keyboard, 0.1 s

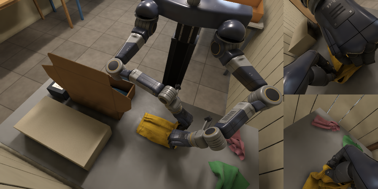R 244 772 373, 0 100 0, 91 0 -42, 0, tips 15 38 125, 22 52 126, 3 48 125, -13 47 122, -27 49 109. L 198 773 272, 0 100 0, 91 0 -42, 0, tips 14 -41 125, 22 -50 126, 4 -52 125, -12 -47 122, -27 -49 109. Base. Camera 1642, 3 81 59, 100 -4 0

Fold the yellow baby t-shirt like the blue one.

R> a4 r3 w2 L> a5 r3 w2
